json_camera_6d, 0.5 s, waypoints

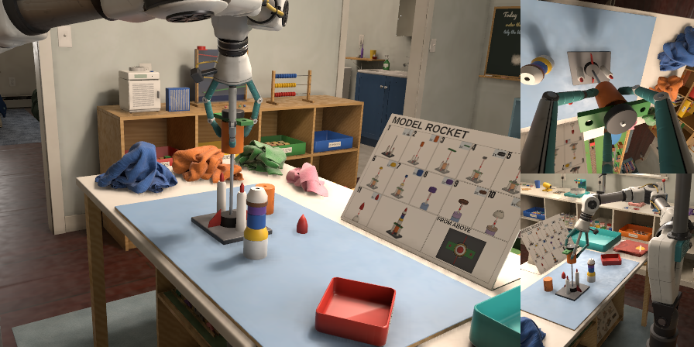R -62 -82 1107, -4 79 62, -4 -62 79, 44, tips 0 -25 198, 26 15 199, -26 16 199. Camera 456, 4 -96 -27
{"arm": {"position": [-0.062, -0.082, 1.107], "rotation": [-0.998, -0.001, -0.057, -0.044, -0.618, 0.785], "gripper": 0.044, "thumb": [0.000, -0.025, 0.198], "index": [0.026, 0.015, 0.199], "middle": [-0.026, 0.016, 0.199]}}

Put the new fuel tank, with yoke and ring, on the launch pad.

{"arm": {"position": [-0.065, 0.012, 1.133], "rotation": [-0.998, -0.001, -0.057, -0.044, -0.619, 0.784], "gripper": 0.030, "thumb": [0.000, -0.008, 0.193], "index": [-0.007, 0.003, 0.188], "middle": [0.008, 0.002, 0.187]}}
